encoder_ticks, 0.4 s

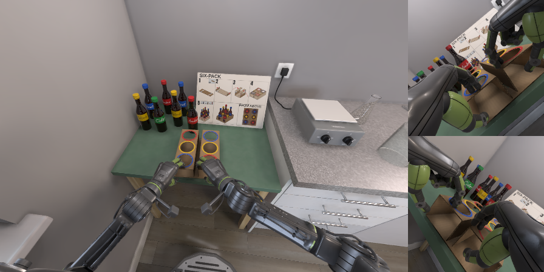R joints 26 27 -65 113 -12 -42 51, 440 48 73, 43 33 -84, 67 50 54, 44, tips 15 17 124, 24 76 125, 6 76 126, -10 40 66, -22 39 60. L joints -14 28 -19 124 -7 -32 29, 429 150 66, 55 -16 -82, -79 23 -57, 44, tips 15 -17 124, 24 -76 125, 7 -77 125, -10 -40 66, -21 -39 60. Torso joints 455. Base. Head 6 45. Camera 99 8 627, 70 8 -71, 11 -99 0
2349,2356,1306,3328,1912,1575,2633,44,15,17,124,24,76,125,6,76,126,-10,40,66,-22,39,60,1894,2372,1827,3463,1973,1684,2379,44,15,-17,124,24,-76,125,7,-77,125,-10,-40,66,-21,-39,60,455,0,0,2048,2117,2559

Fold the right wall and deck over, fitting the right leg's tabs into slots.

2342,2349,1306,3312,1902,1585,2635,44,15,17,124,24,76,125,7,76,126,-10,40,66,-21,39,60,1899,2373,1822,3452,1979,1674,2378,29,15,-18,125,23,-70,125,6,-74,126,-10,-40,66,-21,-39,60,454,0,0,2048,2117,2559
